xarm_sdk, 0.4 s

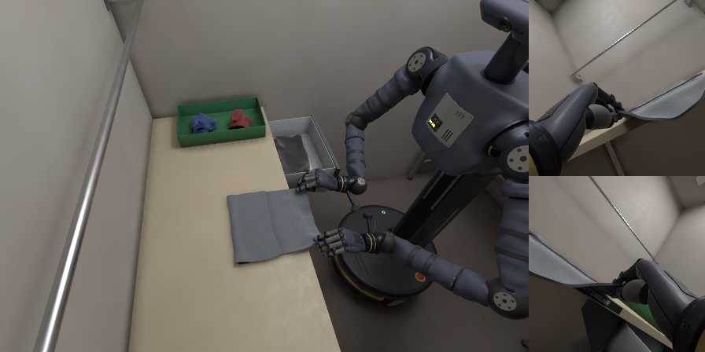R 529 -51 820, 88 -18 -44, 45 0 89, 0, tips 16 44 125, 22 55 127, 1 50 125, -12 47 122, -28 49 109. L 528 170 821, 89 -12 -44, -44 0 -90, 0, tips 15 -48 123, 23 -55 127, 3 -45 123, -12 -47 122, -28 -49 109. Base. Camera 784 537 1636, -13 -63 -76, -98 19 0
right.set_servo_cartesian([528.8, -50.9, 819.5, 116.4, 4.5, 81.0])
right.set_gripper_position(0)
right.move_thumb(15.9, 44.2, 125.3)
right.move_index(21.9, 55.0, 126.8)
right.move_middle(1.5, 50.0, 125.4)
right.move_ring(-12.2, 47.1, 121.8)
right.move_little(-27.7, 48.6, 109.1)
left.set_servo_cartesian([528.4, 170.4, 820.6, -116.0, -3.3, -96.3])
left.set_gripper_position(0)
left.move_thumb(14.9, -48.2, 123.4)
left.move_index(23.3, -55.4, 126.6)
left.move_middle(3.3, -45.3, 123.0)
left.move_ring(-12.2, -46.9, 121.8)
left.move_little(-27.9, -48.7, 109.5)
base.move(0.0, 0.0, 0.0)

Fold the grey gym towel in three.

right.set_servo_cartesian([491.3, -51.9, 825.8, 117.8, 3.9, 83.2])
right.move_thumb(20.2, 84.5, 104.0)
right.move_index(18.5, 30.8, 115.7)
right.move_middle(4.4, 39.9, 119.7)
right.move_ring(-12.2, 47.6, 121.8)
right.move_little(-27.2, 49.3, 109.1)
left.set_servo_cartesian([491.1, 171.7, 826.7, -118.0, -2.9, -95.1])
left.move_thumb(20.2, -79.9, 104.5)
left.move_index(18.7, -31.6, 115.4)
left.move_middle(4.4, -41.0, 120.6)
left.move_ring(-12.2, -47.7, 121.7)
left.move_little(-27.8, -49.5, 109.5)
base.move(-0.1, 0.0, 0.0)
